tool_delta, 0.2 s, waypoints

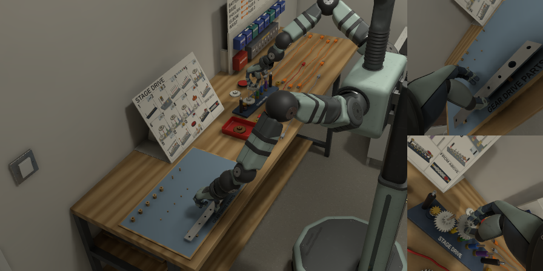R 150 1095 1756, -3 100 0, -80 -2 60, 13, tips 13 25 104, 21 50 106, 5 51 104, -8 36 47. L -59 1157 1083, 0 100 0, 85 0 -52, 42, tips 13 -12 104, 20 -67 105, 5 -67 105, -9 -34 55. Base. Camera 1203, -4 62 79, 100 7 0

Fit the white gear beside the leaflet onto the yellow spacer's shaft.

R501500505500500500487t503517494i498489496m501493497r500500500 L500500500500500500501t500500500i500500500m501499500r500500500 B500500500
